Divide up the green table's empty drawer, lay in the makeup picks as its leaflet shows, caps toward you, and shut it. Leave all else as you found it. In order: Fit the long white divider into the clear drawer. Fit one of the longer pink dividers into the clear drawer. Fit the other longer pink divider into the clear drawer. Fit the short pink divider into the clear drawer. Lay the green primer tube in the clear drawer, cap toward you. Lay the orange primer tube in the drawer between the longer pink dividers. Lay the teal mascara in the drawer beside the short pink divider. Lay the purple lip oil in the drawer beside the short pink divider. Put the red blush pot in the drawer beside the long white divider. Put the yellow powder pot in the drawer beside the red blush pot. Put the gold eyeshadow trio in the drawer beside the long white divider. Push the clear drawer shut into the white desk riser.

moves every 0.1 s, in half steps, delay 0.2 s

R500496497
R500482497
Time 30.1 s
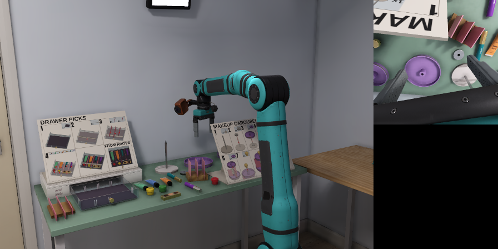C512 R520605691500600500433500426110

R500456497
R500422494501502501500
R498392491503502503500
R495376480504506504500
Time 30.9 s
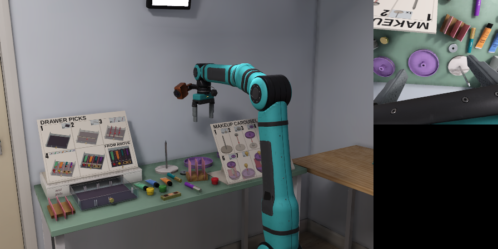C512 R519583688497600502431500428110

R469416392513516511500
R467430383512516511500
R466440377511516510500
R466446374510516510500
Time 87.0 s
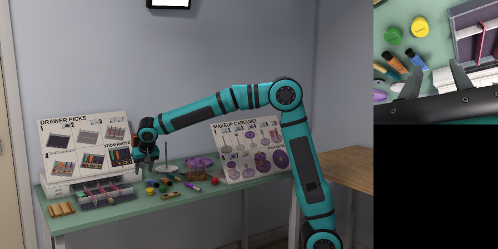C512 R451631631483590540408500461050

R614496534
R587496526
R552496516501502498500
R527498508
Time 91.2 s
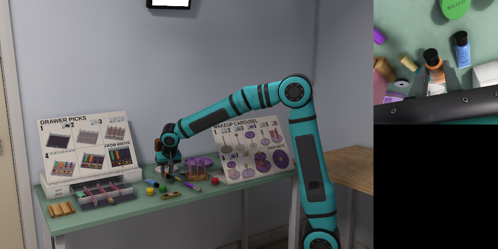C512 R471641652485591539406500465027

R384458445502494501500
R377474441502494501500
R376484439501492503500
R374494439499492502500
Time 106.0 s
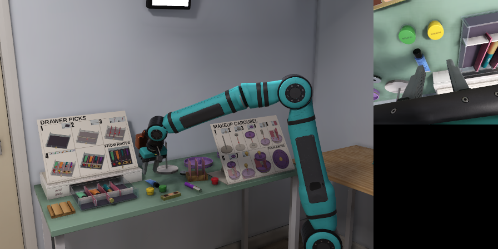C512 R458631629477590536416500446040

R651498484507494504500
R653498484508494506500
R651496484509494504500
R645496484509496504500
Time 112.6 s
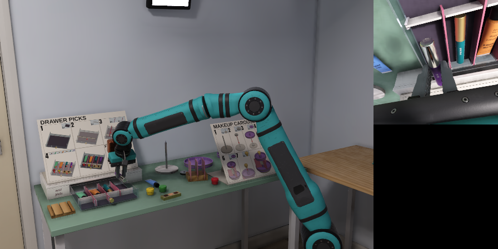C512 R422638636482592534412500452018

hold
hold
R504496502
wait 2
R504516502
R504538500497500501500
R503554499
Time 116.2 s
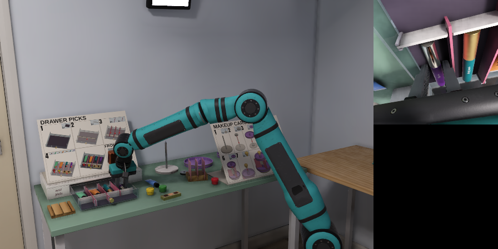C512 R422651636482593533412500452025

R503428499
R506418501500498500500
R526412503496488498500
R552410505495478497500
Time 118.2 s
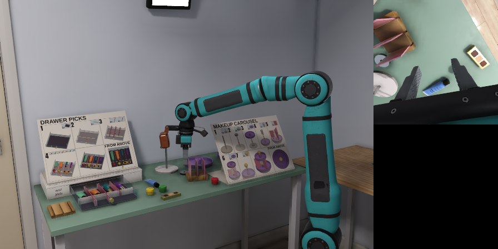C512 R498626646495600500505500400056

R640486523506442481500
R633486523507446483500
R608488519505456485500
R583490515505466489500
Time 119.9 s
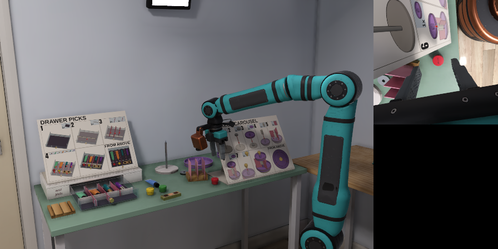C512 R534623652510599506554500416056

R474596481
R478600483
R483596486
R489580491
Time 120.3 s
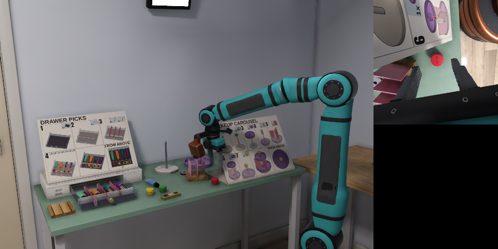C512 R531633650511599507555500416056

R494562494
R499536497
R501518498
hold
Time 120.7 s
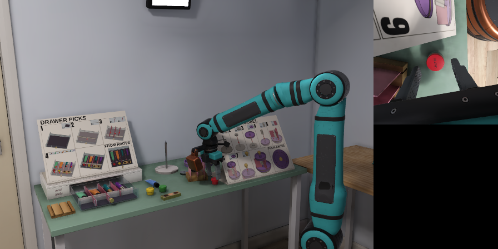C512 R528647648511599507555500416056

hold
hold
R501498498500500500473
hold
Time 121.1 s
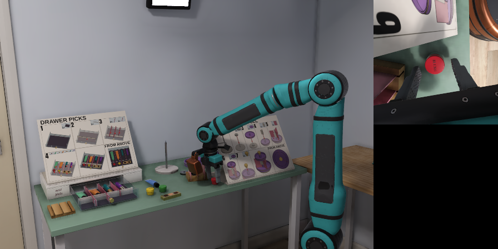C512 R528650648511599507555500416056

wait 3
R502498501500500500493
R502498501500500500504
hold
R501498498
hold
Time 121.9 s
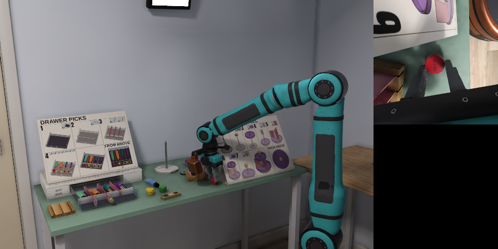C512 R528650648511599507555500416033

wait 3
R501474498500500500505
R498450499
R486420493502506501500
R468406486502512501500
R438406474500524500500
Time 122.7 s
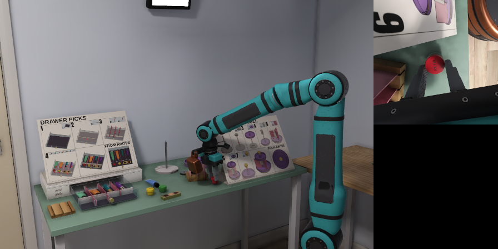C512 R528647648511599507555500416033

R410418463500534500500
R388436454500542500500
R378452449500546500500
R373464447499548502500
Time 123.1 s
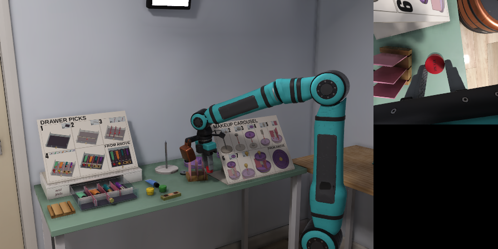C512 R520633645511599506545500411033

R369472444499548502500
R368482445499550502500
R367488445500550502500
R367492444500550500500
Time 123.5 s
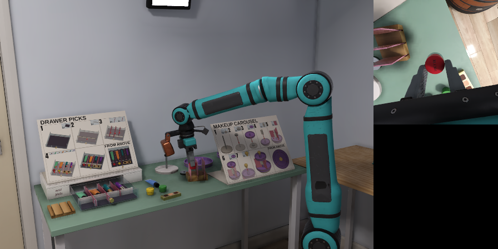C512 R500626637513599503521500402033

R368496444500548502500
R366498446500548500500
R368500446498548502500
R366502445498546502500
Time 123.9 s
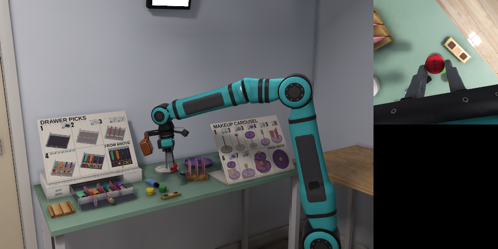C512 R478625628513599500493501400033

R367504445498546502500
R367506445500546500500
R368506446500546500500
R368508447500546500500
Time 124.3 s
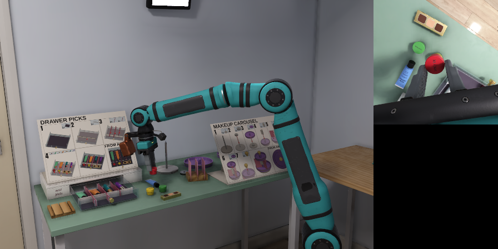C512 R456625620512599496468500405033

R369508446499546503500
R368510447499546503500
R368512446499544503500
R367516448500544500500
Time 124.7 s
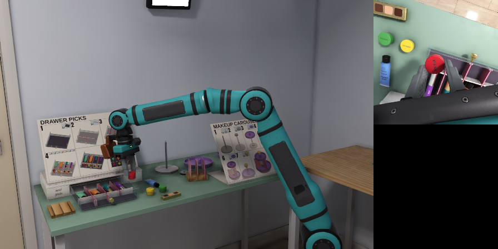C512 R435627611511599494445501417033

R369520446500544500500
R373524447500544500500
R383526453500542503500
R405524462500534503500
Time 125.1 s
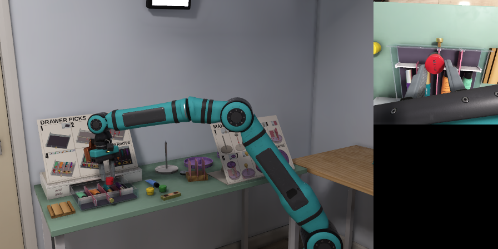C512 R413630603509599491426501433033

R429518472499526502500
R459510483
R480502491
hold
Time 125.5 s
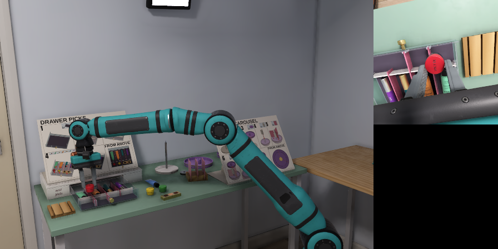C512 R396634596506599490414501449033

hold
hold
hold
R504518502
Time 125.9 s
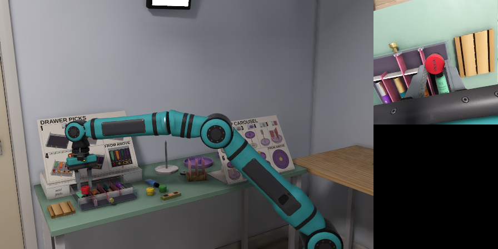C512 R393635595506599489412500452033

R504538502502502501500
R504552502
R503554499
R503548499
R503540499
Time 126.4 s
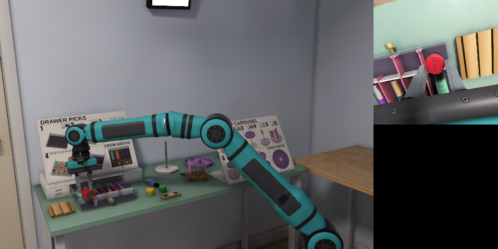C512 R393640595506599490412500452033

R502526501
hold
hold
hold
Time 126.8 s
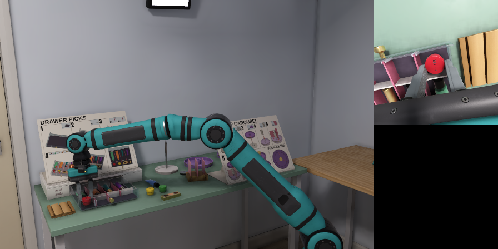C512 R393647595506599490412500453033

hold
hold
R503498499500500500510
hold
hold
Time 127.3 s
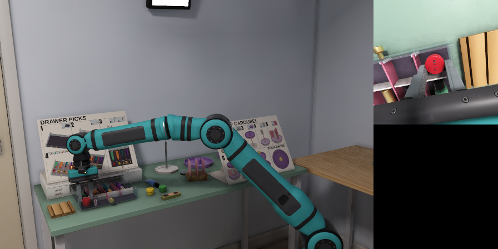C512 R393648595506599490412500453035

hold
hold
R501498498500500500496
hold
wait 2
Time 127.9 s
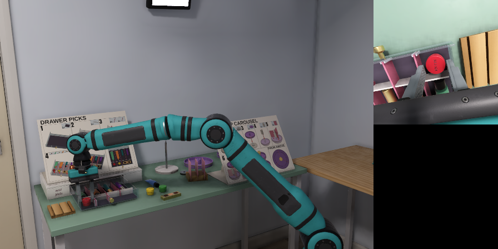C512 R394648595506599490412500453039

hold
R502474501
R504448500
R512418502501498503500
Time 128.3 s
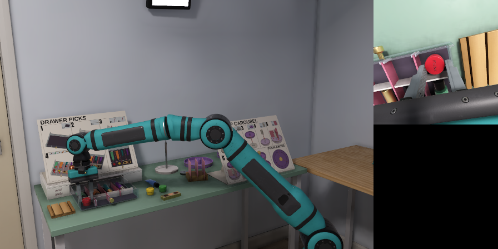C512 R393648595506599490412501453035

R526402507504494505500
R563416518511488508500
R598440529517480511500
R629466537522474515500
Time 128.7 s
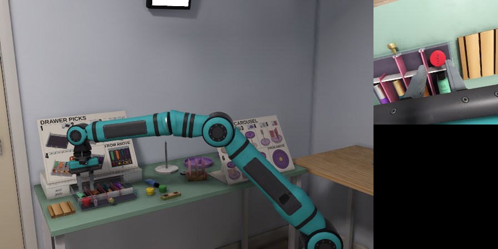C512 R395636595505599491413500451035

R642484540525472517515
R647494540526472519500
R647498540525470520500
R647498539524470521500
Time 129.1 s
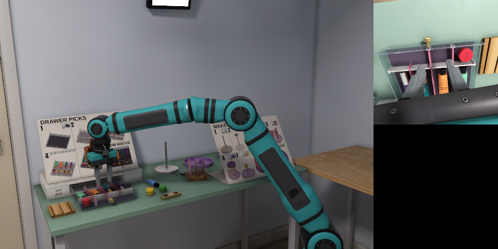C512 R414631601497600503420500440049

R645496540523470519500
R646496537522472520500
R644494538521472521500
R641494536519472524500
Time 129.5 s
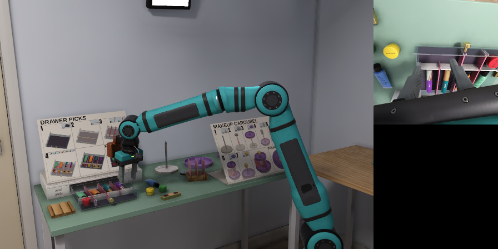C512 R437631608484598514431500427050

R633492534517474523500
R610494528515478519500
R586494520511484515500
R552496513507490510500
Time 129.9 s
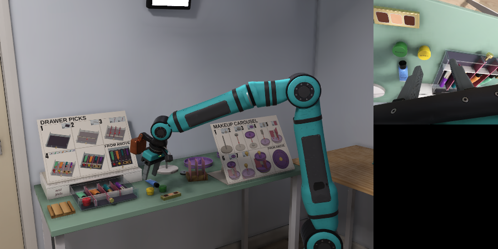C512 R459631613470593521443500418050

hold
hold
R504498500
hold
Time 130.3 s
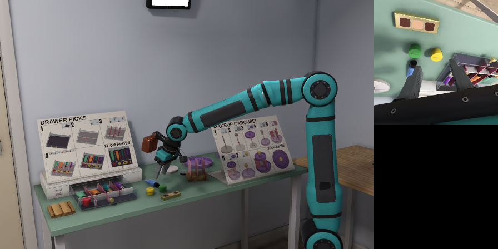C512 R467630615463590522448500415050

hold
R487510510
R472526519
R453548531501498497500
R446562535
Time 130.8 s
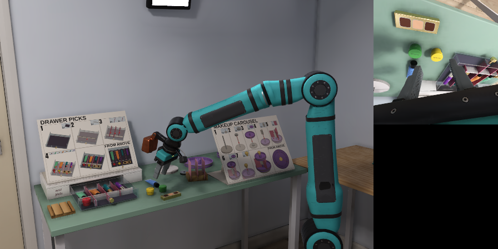C512 R467631616463590522448500415050

R450568533
R460568526
R477558516
R488548507
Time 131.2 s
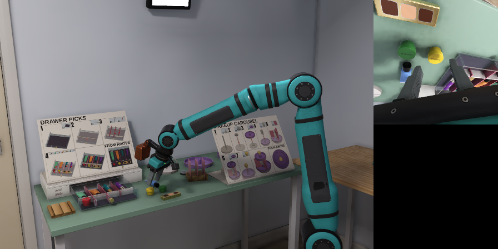C512 R458641621464591522449501414050

R498530501
hold
R503504501
hold
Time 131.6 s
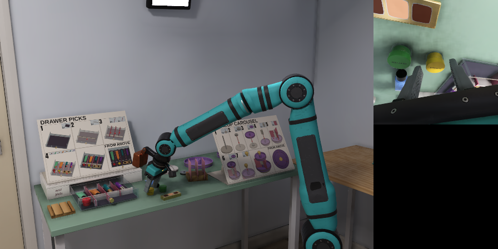C512 R456649622464591522449501414050

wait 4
R503496501
hold
hold
R503496501500500500479
hold
hold
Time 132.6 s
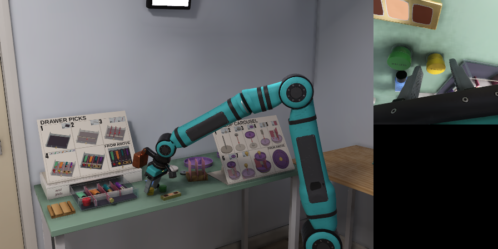C512 R456649623464591522449501414050

hold
hold
R502498499501500502494
hold
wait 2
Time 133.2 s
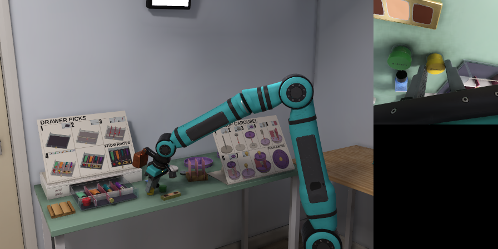C512 R456649623464591522449501414033

R503474501498500501505
R500448500498502501500
R487416494500506500500
R467400485500514500500
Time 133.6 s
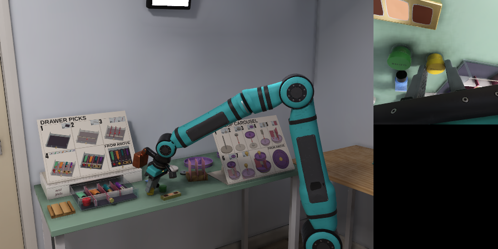C512 R456649623464590522449501414033

R436404471500522500500
R408420459501532502500
R386448450501538502500
R375472444501540502500
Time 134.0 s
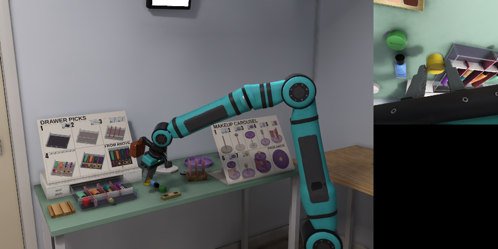C512 R451635621465591524444500417033

R370490442500540503500
R370502441500538503500
R374512441500538503500
R382518444500536500500
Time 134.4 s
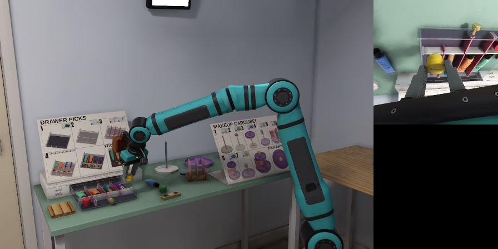C512 R432629612471590531427500431033

R404522454500530500500
R428520467500522500500
R461514480499514502500
R482506492
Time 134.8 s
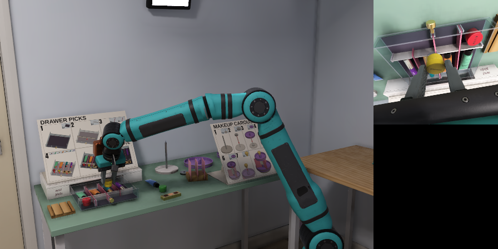C512 R413632604478590536415500447033

hold
R500498500
hold
hold
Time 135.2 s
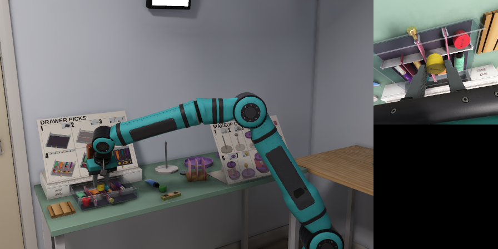C512 R407634601479590537412500453033

hold
R503516499
R503536499503498499500
R503552499
R502556501
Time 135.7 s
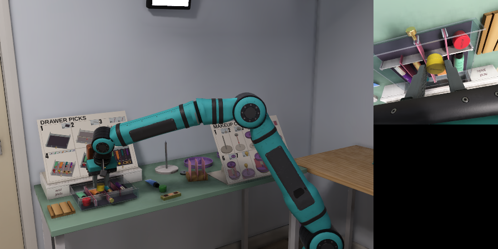C512 R407635601479590537412500452033

R502550501
R503542499
R503526499
hold
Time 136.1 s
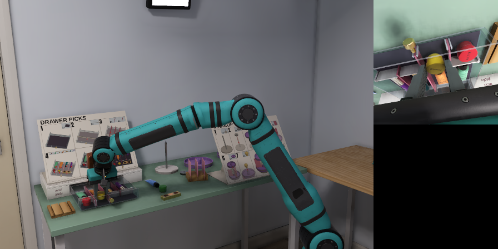C512 R407645601480590538412501452033

hold
hold
hold
R502498501500500500510
hold
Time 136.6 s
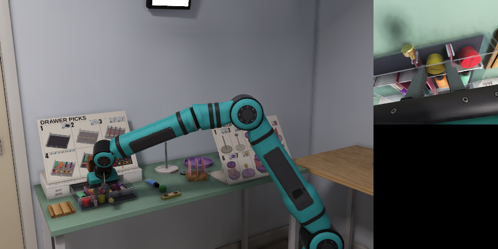C512 R407647601479590538412501452033

hold
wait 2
R502498501500500500496
hold
hold
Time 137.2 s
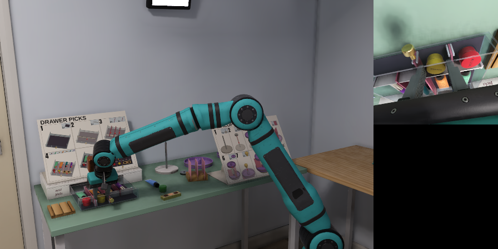C512 R407647601480590538412501452039

R503496499
hold
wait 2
R502474501
R504448500
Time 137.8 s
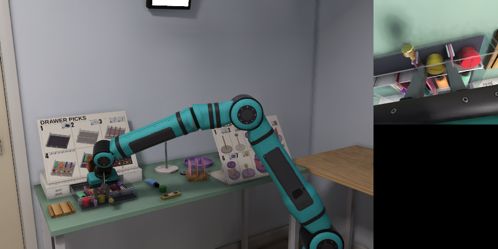C512 R407647601480590538412501452035

R509420500497500501500
R522406501
R560414503494500499500
R599434507491498495500
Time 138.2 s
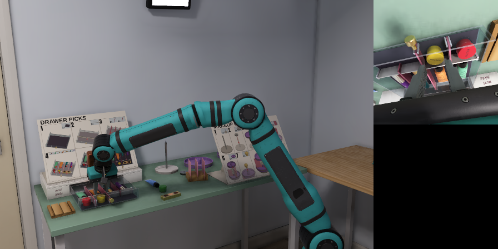C512 R408640601480590538412500452035

R632458509488496493500
R646476510484496491540
R651486509484496491540
R652490508484496491540
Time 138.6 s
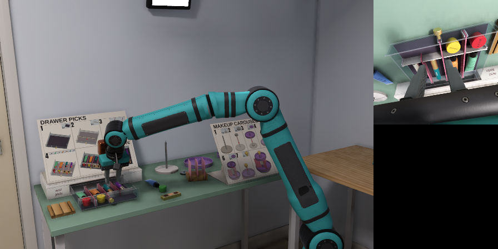C512 R423630602481592533413500451035

R654490510485496489540
R654490509485496489534
R654488508486496489500
R654488509485496491500
